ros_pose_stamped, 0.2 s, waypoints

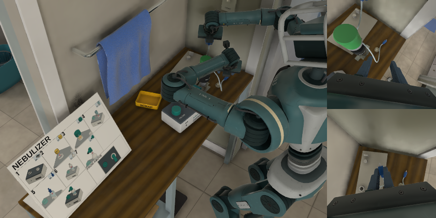R 631 -151 189, 31 -35 -89, -74 -67 0, 12. L 438 -75 171, 37 -42 -83, -76 -66 0, 51. Base. Camera -306 881 1196, 53 -42 -74, -62 -78 1
right_pose: {position: {x: 0.6307, y: -0.1508, z: 0.1889}, orientation: {x: 0.888, y: -0.393, z: 0.218, w: 0.098}}
right_gripper: {position: 0.0119}
left_pose: {position: {x: 0.4383, y: -0.0749, z: 0.1710}, orientation: {x: 0.870, y: -0.397, z: 0.266, w: 0.123}}
left_gripper: {position: 0.0506}
base: {forward: 0.0000, left: 0.0000, turn_left: 0.000}

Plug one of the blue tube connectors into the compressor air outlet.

right_pose: {position: {x: 0.6351, y: -0.1460, z: 0.2117}, orientation: {x: 0.901, y: -0.348, z: 0.242, w: 0.097}}
right_gripper: {position: 0.0065}
left_pose: {position: {x: 0.4613, y: -0.1058, z: 0.1381}, orientation: {x: 0.872, y: -0.401, z: 0.253, w: 0.121}}
base: {forward: -0.0001, left: 0.0003, turn_left: 0.000}
